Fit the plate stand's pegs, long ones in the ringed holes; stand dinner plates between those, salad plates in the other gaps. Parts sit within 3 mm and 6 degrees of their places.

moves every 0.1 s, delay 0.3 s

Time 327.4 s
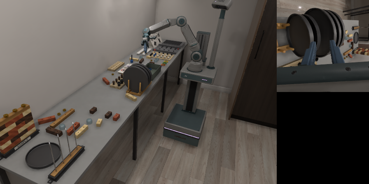C530 R524655735494562422474423441028e612593781

hold
hold
R500500500
hold
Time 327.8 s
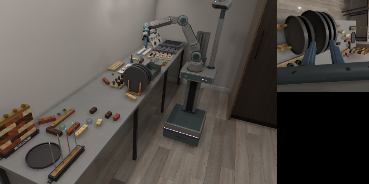C530 R524647736495562422473423441028e614592780

R500500500 B502500500
B506500500
B510500500
B514500500
B518500500
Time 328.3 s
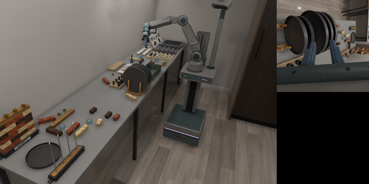C530 R524647735494562421474423442028e613592779

B523500500
B527500500
B531500500
B534500500
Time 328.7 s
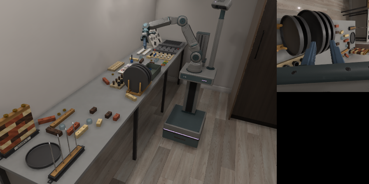C530 R521647729495562421474423442028e610592773

B538500500
B542500500
B545500499
B548500499
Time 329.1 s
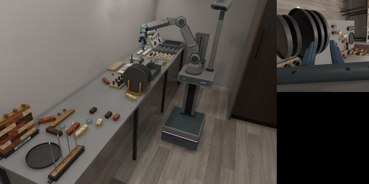C530 R515647716495562421474423442028e604592760

B552500499
B555500500
B558500500
B561500500
